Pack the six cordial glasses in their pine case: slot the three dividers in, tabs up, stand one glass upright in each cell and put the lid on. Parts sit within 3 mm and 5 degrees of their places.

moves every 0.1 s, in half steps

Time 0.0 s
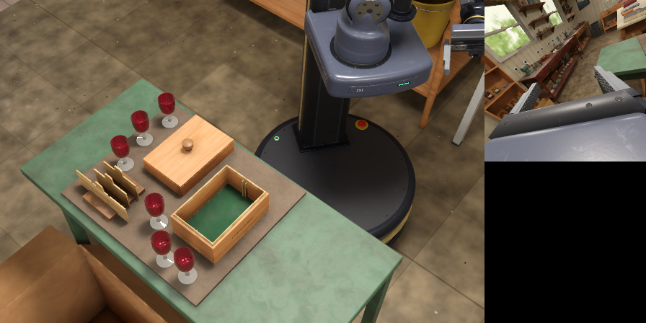C553 R626750497478507403405522523110e615664556

R498500499
B498497500
B494490500
R495498502 B488481500
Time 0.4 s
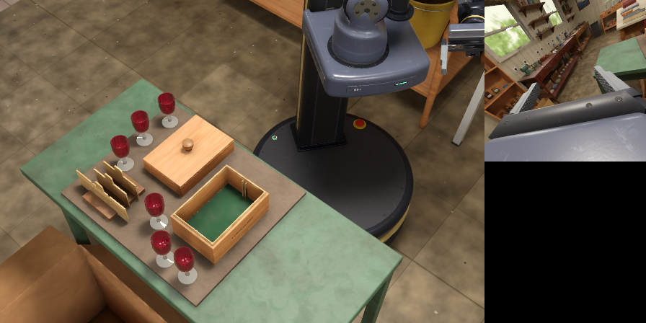C553 R625750497478507403405522523110e614664557

B482471500
B478462500
B474455500
B470451500
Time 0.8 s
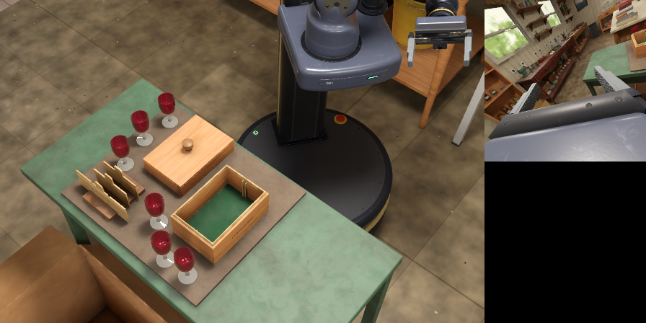C553 R604750505478507403405522523110e596664563

B468447500
B466444499
B466444499
B467445500
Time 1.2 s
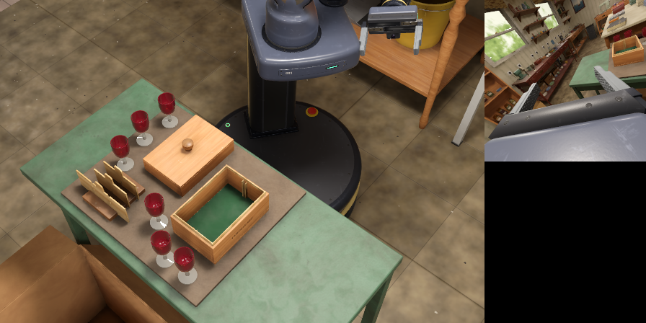C553 R581750514478507403405522523110e570664573

B470450500
B473455500
B476461500
B481469500
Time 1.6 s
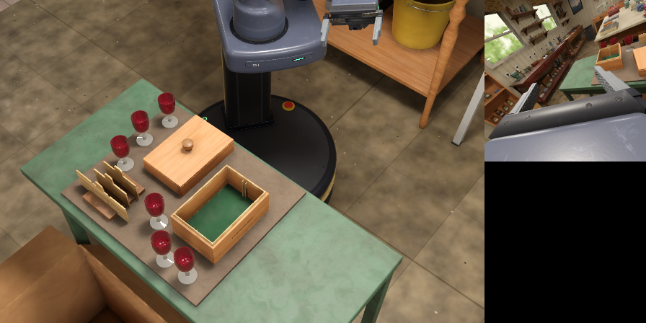C553 R557750523478507403405522523110e548664582

B487478500
B493487500
hold
hold
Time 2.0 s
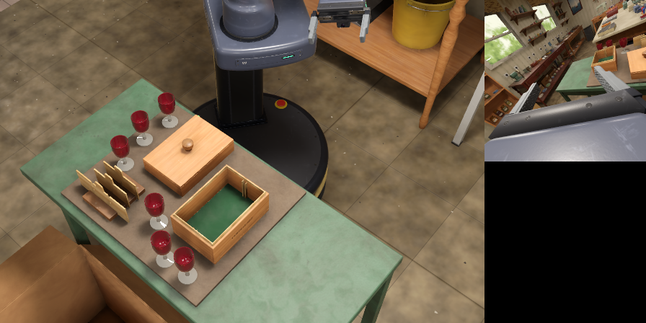C553 R552750525478507403405522523110e541664584

hold
hold
hold
R482500492502504497460
R461502480503508490460
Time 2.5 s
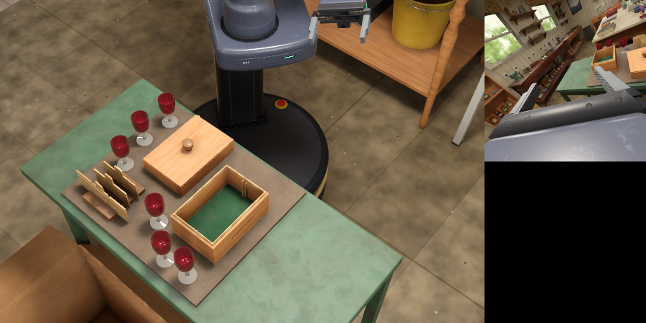C553 R551750524477508403406523525107e541664584

R439502470507514483460
R424502464509518480460
R414502458510520478460
R407504454511522476460
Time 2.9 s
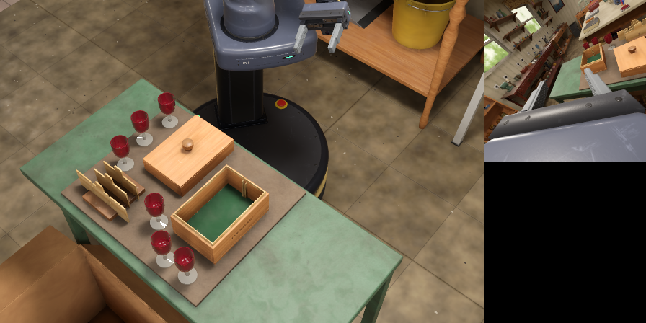C553 R535751516466518408414534538071e529660579

R405506453511524476460
R405506453511524476460
R407504454512522475465
R407504457512522475500
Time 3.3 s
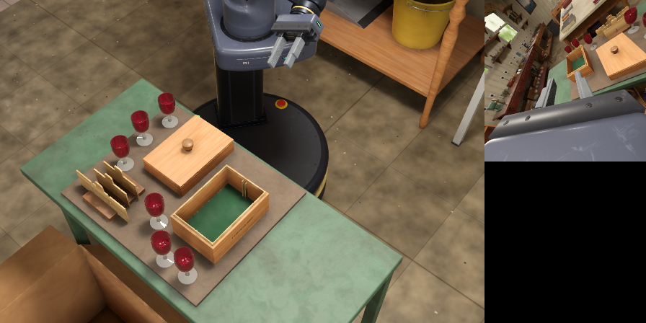C553 R515752505456533417429544555035e513656578

R407504457511524476500
R408504455511524476500
R411504454511522476500
R409504453511522476500
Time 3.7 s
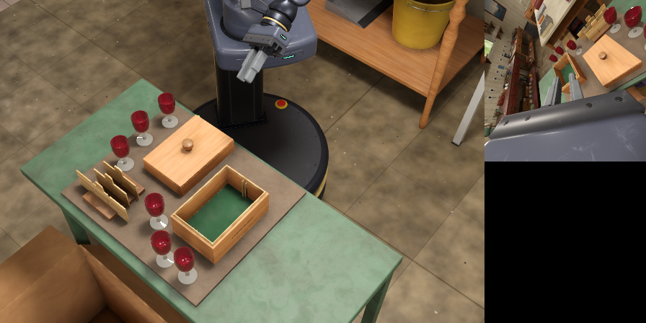C553 R495753496450548428449550570018e504655581

R408504455511524476500
R410504456512524475500
R409504453510524474500
R412504452509522475500
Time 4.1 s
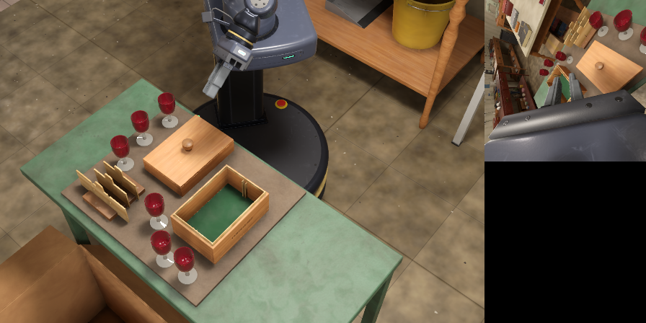C553 R475754486449564442473552581018e501655578

R414504453511522476500
R413502455511524476500
R415504456511522476500
R416504454511522476500
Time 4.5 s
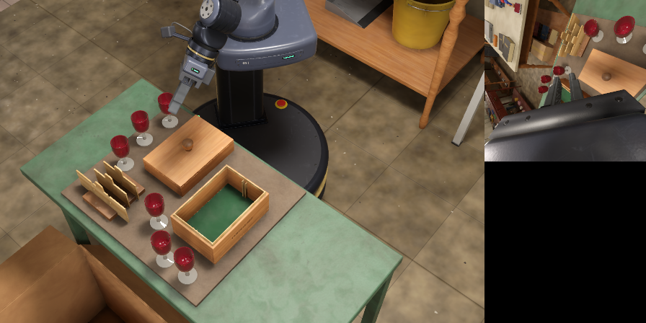C553 R456755475453577457497547588018e496658566

R416502454511524476500
R416502454511522476500
R415504456511522476500
R416504457511522476500
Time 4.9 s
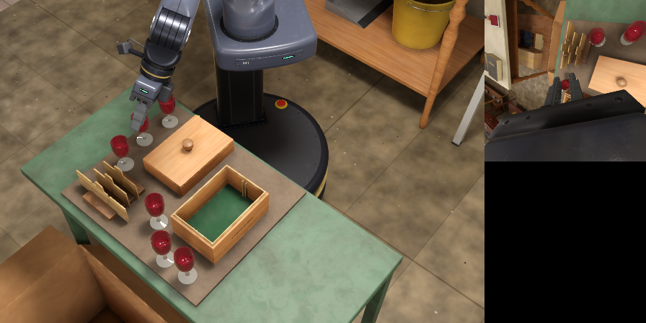C553 R439756467461587470517539590018e486664552

R421506457509522475500
R424510459509524475500
R435520465511524476500
R442532469511524476500
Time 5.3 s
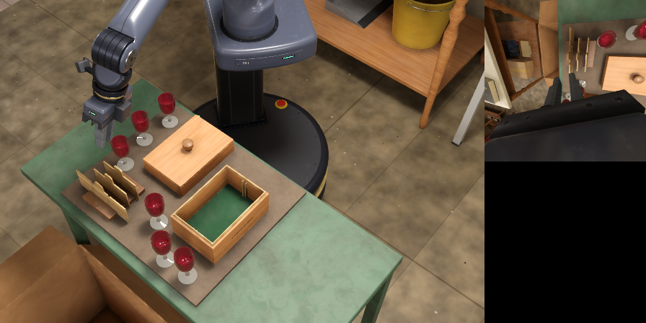C553 R420759457476596485542524587018e472677537

R454546476511524476500
R466556483510522478500
R479564488509520480500
R488566493509520480500
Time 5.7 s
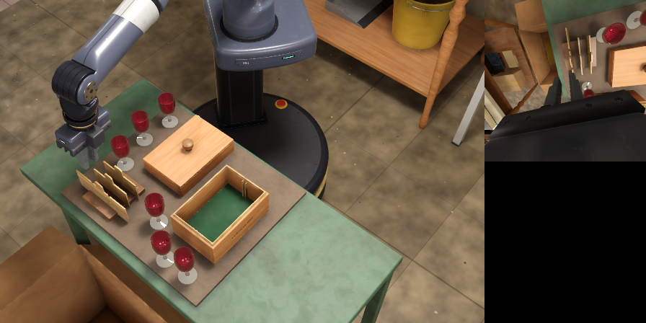C553 R412771452492600496559508580018e461695525

R495552497506516485500
R499534502503510490500
R502516504
R502504501
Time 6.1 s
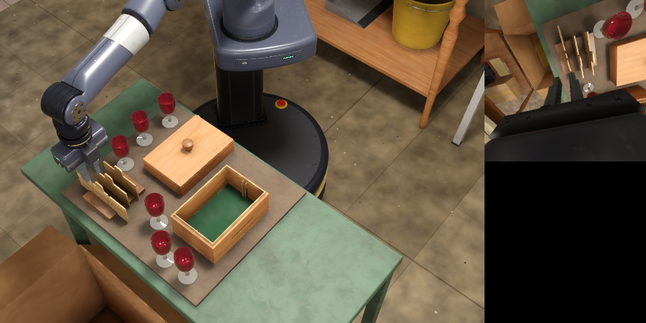C553 R411780452500600500566500575018e456703521

hold
hold
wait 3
R502496504
hold
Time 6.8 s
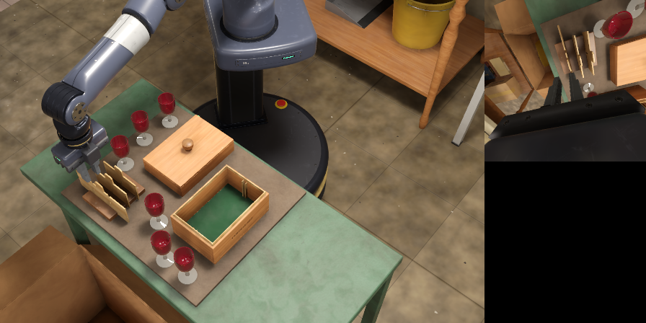C553 R412780452500600500566500575018e457703521

hold
hold
R501514507
R500534512
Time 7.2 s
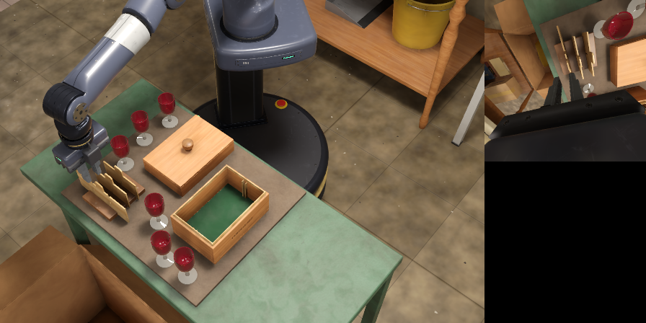C553 R412781452500600500566500575018e457703522

R503548515
R503552515
R502548513
R501540507
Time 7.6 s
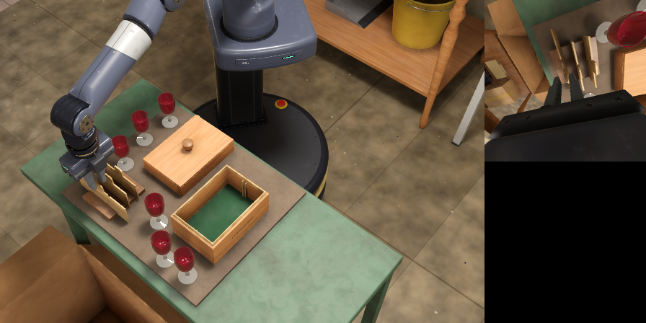C553 R412793455500600500566500575018e456704521

R501532503
R501526503
R501512503
hold
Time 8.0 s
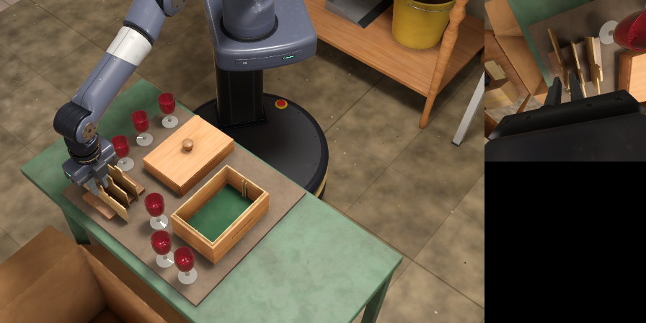C553 R412798455500600500566500575018e455706521

hold
R502498501500498500482
hold
hold
hold
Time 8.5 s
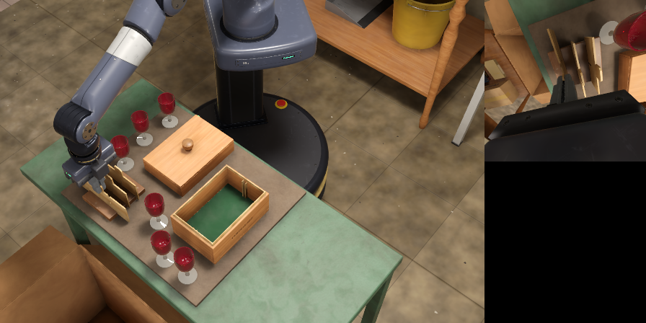C553 R412798455500600500565500576003e455707520

hold
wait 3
R501478503
R501456503498504499500
R503434502498516499500
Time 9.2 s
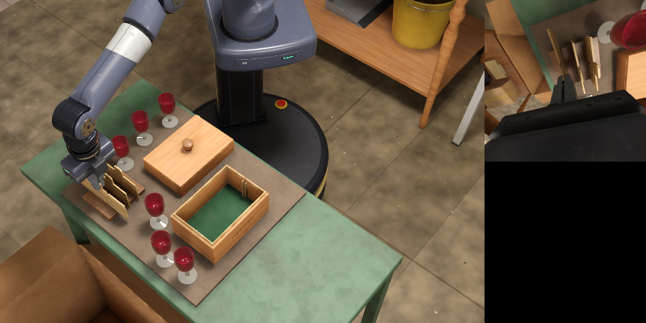C553 R412794455500600500567500575002e456704522

R509428500500528500500
R515426497500534500500
R522430498500536500500
R530436496500536500500
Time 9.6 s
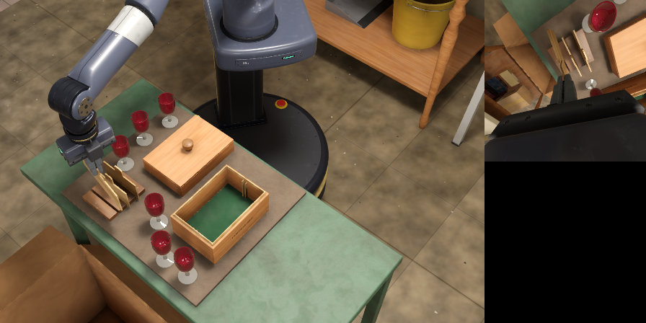C553 R415778455500600499582500557002e459697524

R535444495498536499500
R542456494498536499500
R551462492500538500500
R559470490500536500500
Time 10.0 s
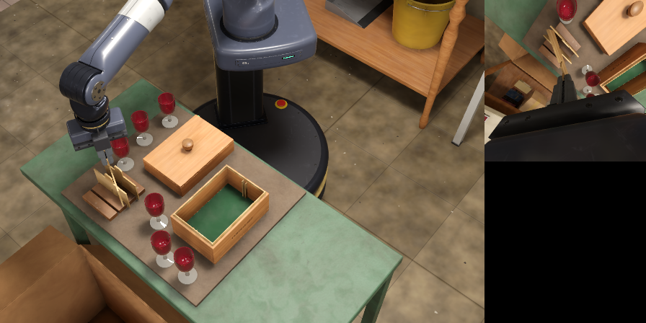C553 R424768453500600499595501531002e465691526

R566476489498534499500
R573482489498536499500
R579488487500536500500
R584496486500536500500
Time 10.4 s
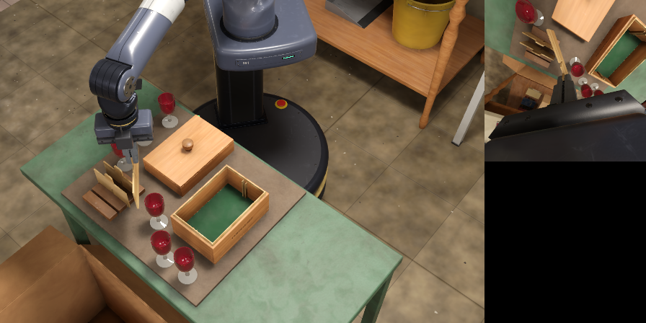C553 R440765450499600498600501505002e473686526

R587498485498536499500
R586498487498536499500
R586498487498536499500
R583502487500536500500
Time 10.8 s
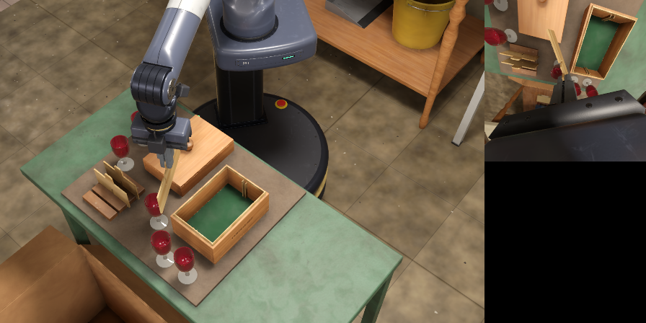C553 R458764446499600497597500477002e482683526

R580506485500536500500
R575510485498536499500
R569514488498536499500
R562522492498536499500
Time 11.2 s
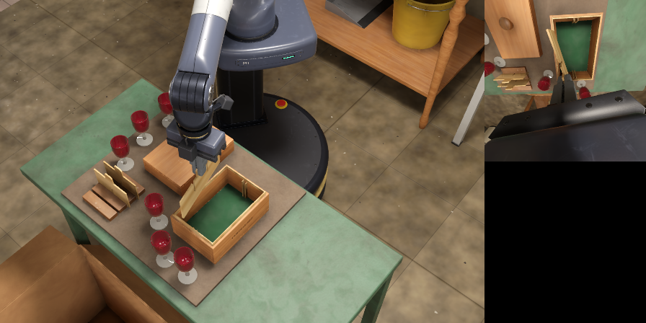C553 R475767443498600497587500451002e489683524

R551530492497534501500
R530532496500528500500
R514528499500520500500
R503516502
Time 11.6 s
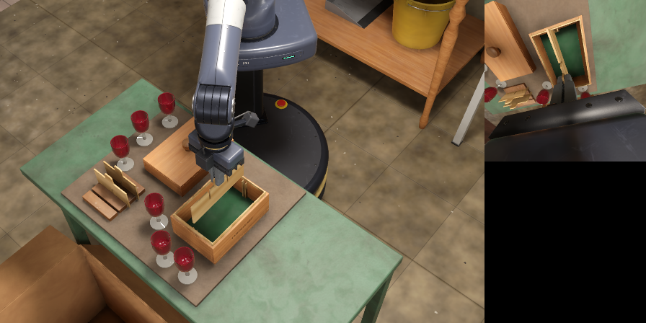C553 R483774441497600497575500434002e493685522

R501504503
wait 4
R499498502
hold
hold
R498506503501502503500
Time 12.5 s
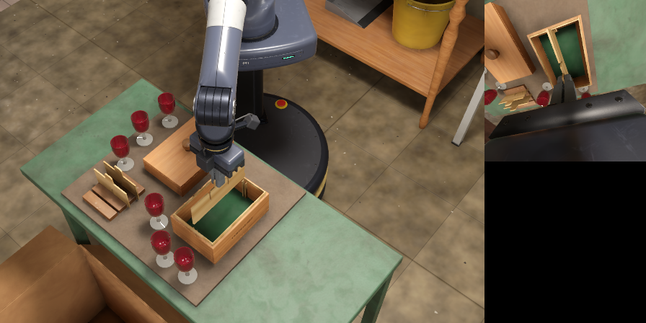C553 R483774441497600497575500433002e493685522

R498514503500504504500
R499516502
R501512503
R502512505
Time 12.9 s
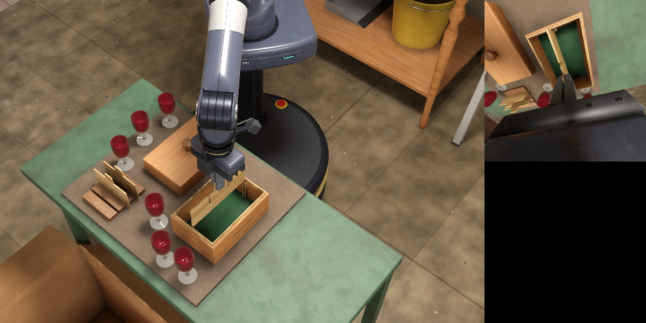C553 R483777441495600497573502432002e493686521

R502510505
R500512504503500499500
R497514501504500498500
R497520498504500498500
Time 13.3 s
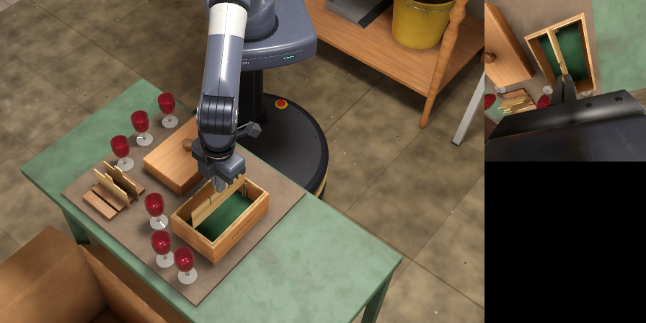C553 R483781442496600499574502432002e493687519

R498528499504500498500
R498538499
R499544502
R499542502
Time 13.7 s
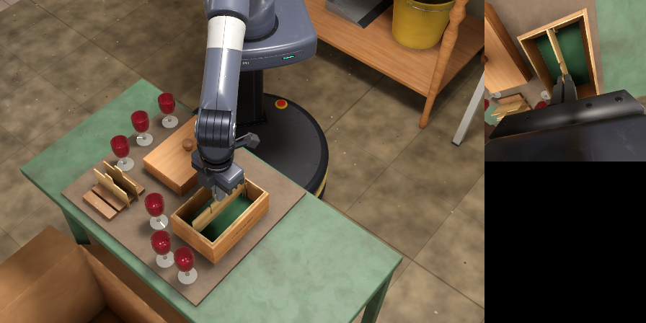C553 R483788441497600501573503432002e492692516

R499536502
R499530502
R499518502
R499510502
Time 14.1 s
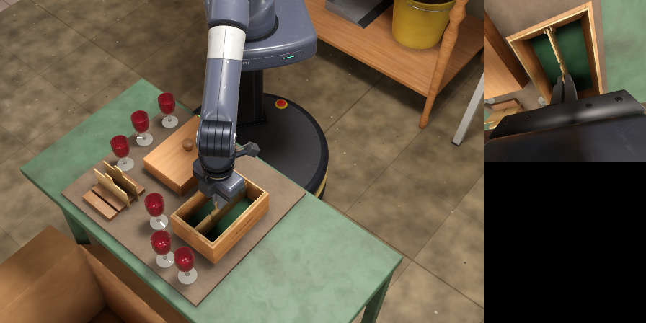C553 R482796441497600501574503432002e492695514

hold
hold
R501500503500500500516
hold
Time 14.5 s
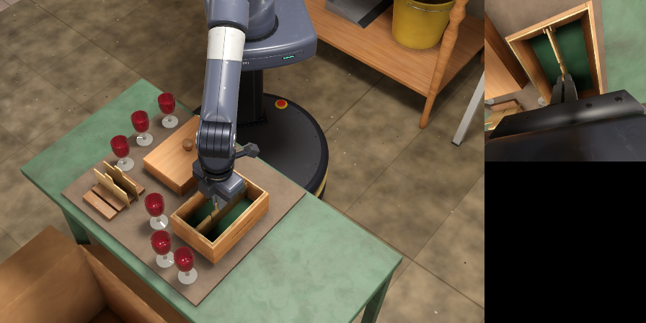C553 R482796441498600501573502432007e492695514

hold
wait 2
R499498502
hold
hold
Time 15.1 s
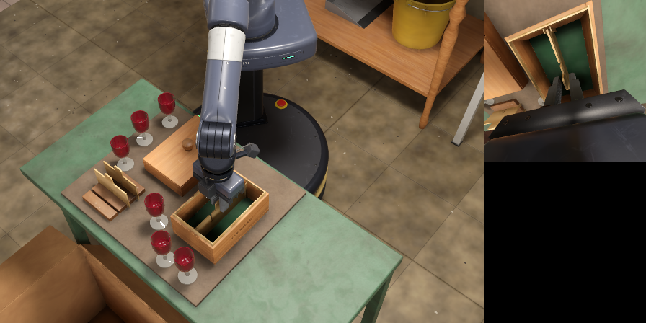C553 R482796441497600501574502432018e492695514

R499478502
R499458502500502500500
R495448504498514499500
R488452505498526499500
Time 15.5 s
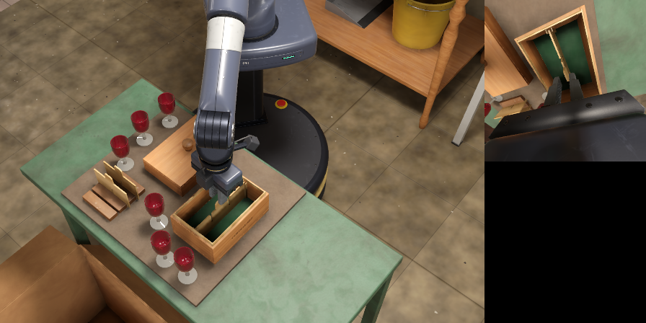C553 R482788442498600500568502427018e492691516

R473464510500532500500
R460478514500534500500
R449492517500534500500
R443496520500536500500
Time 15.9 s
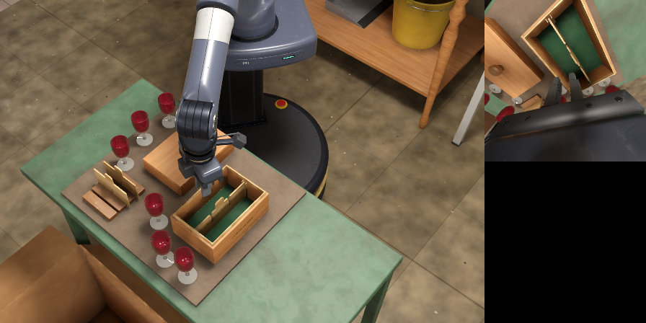C553 R472784444498600501547502412018e488689519

R441498519500536500500
R440498521498536499500
R440500521498536499500
R441498519500536500500
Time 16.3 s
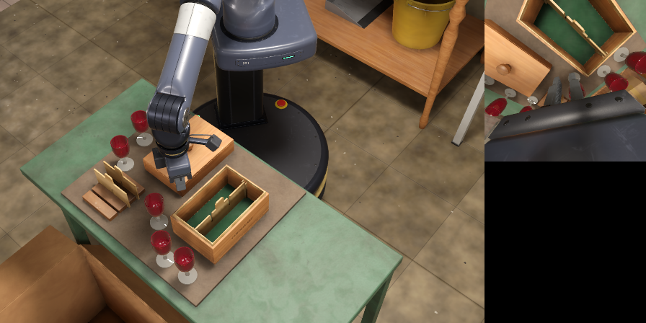C553 R459784448499600501521501402018e482688521

R442498518500534500500
R441498519500534500500
R440498521500536500500
R441500519500536500500
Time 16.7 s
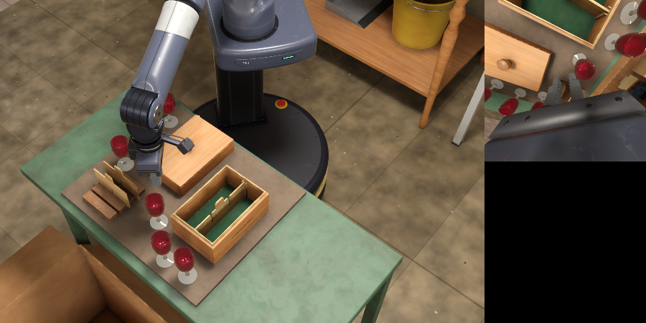C553 R446784452500600501494501400018e475688523

R441500519498536499500
R444498519498534499500
R441498519500534500500
R441500519500534500500
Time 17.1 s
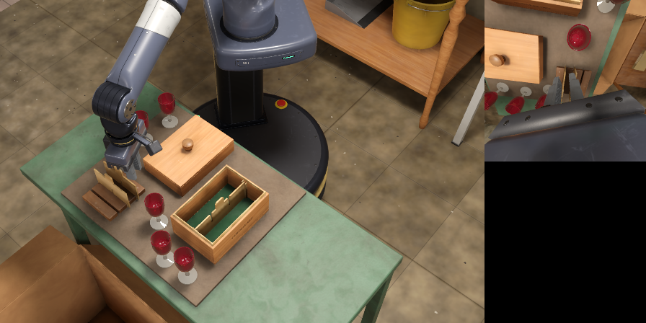C553 R433784456501600500468501405018e468690525

R444500519499534502500
R444498519499536502500
R446500518500536500500
R449506517500534500500
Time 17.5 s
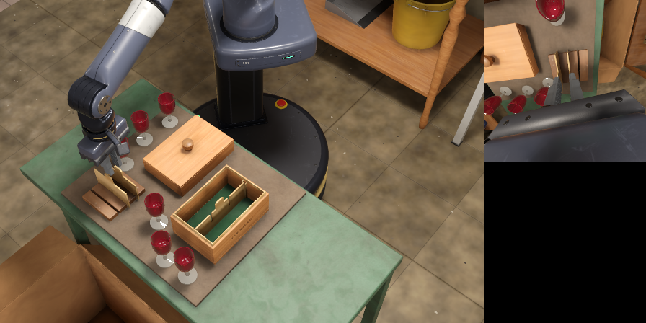C553 R421785460501600500444500417018e462692526

R464512512500528500500
R482514508500520500500
R494510503500510500500
R499504502499504502500
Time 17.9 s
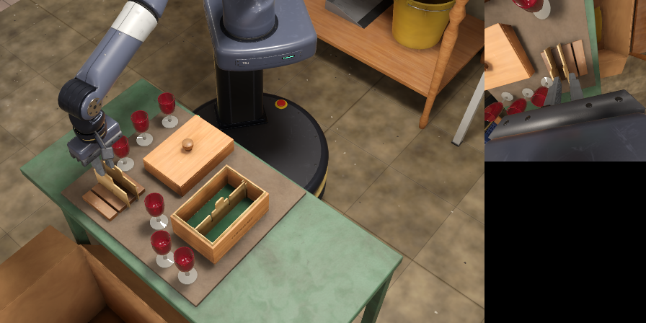C553 R417787461501600500434501425018e459695526

hold
hold
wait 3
R503498502
hold
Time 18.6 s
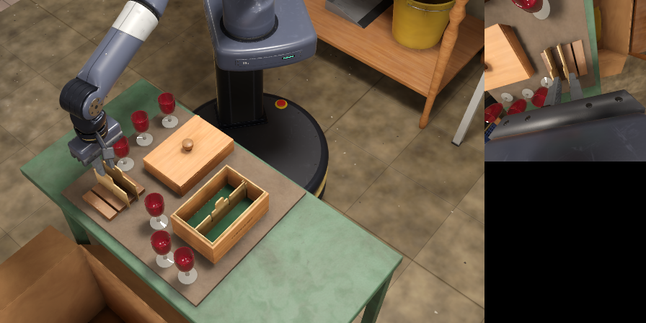C553 R417787461500600500434500425018e459694526

hold
hold
R501514503
R501530503
R502538501
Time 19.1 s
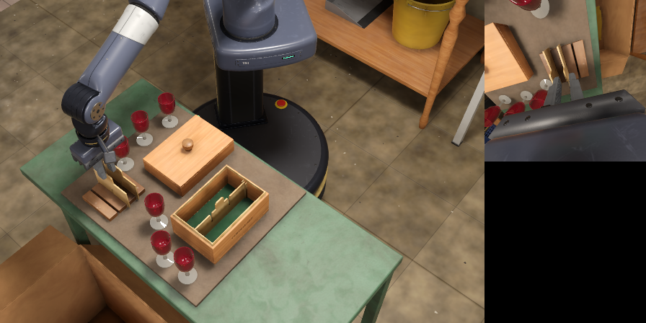C553 R417792461500600500434500425018e459695526

R502534501
R502530501
R501526503
R500512500
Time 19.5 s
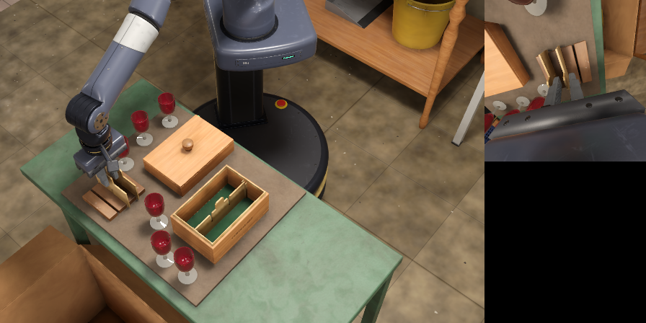C553 R417798461500600500434500425018e458699524

R500502500
hold
R501498503500500500482
R501498503
hold
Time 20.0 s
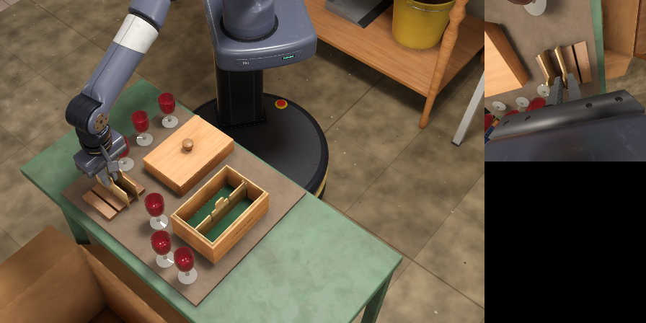C553 R417798461500600500434500425013e458699524

hold
hold
hold
R502478501
R502454501
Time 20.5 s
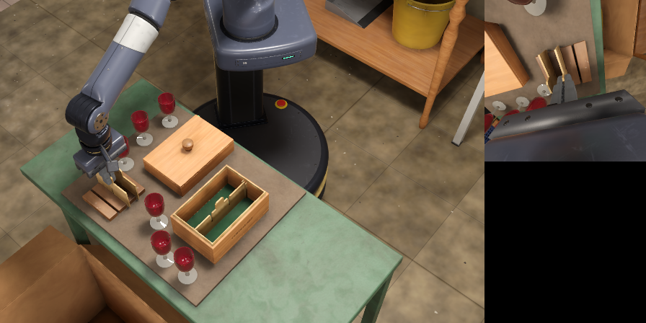C553 R417798461500600500434500425002e458698524

R507428499
R515414497502500501500
R534410489
R552420481502500501500
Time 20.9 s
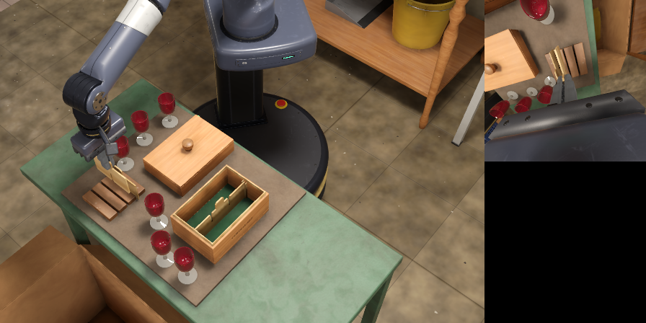C553 R421780460500600500434500425002e462691527

R569442472503500502500
R584464465
R593480461501500503500
R594492464
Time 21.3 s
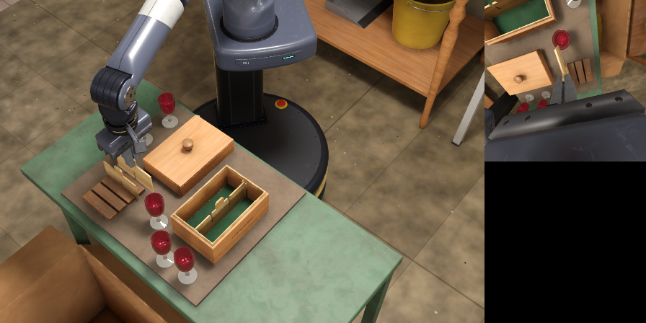C553 R436771453498600502434500425002e472687525

R597498463502500501500
R595500462
R595500462
R592500463500500500500
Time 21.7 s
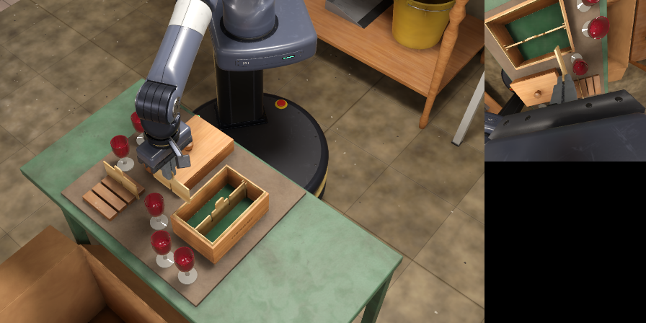C553 R457771444497600503434500425002e482689520

R587502464501500503500
R578506468
R556510479
R534512489
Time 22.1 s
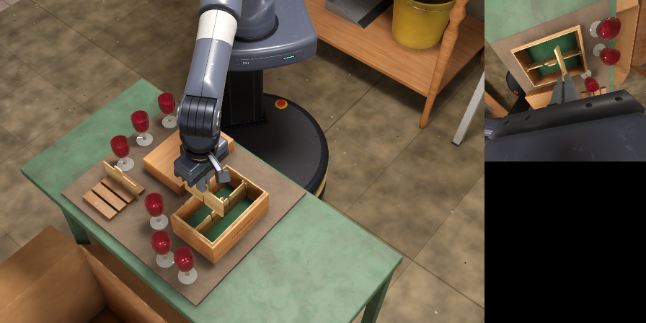C553 R475772437496600503434500425002e490693516

R516508495
hold
hold
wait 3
R498498503
